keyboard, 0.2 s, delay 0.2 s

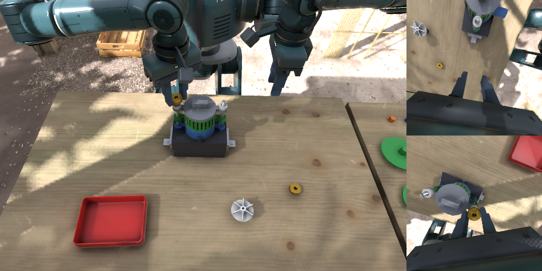R -54 448 430, 0 100 -1, -83 0 -56, 27. L 173 419 447, 0 100 1, 1 -1 100, 32. Base. Camera 640, 2 81 58, 100 -2 0

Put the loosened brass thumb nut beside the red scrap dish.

R> a3 r26 s1 x9
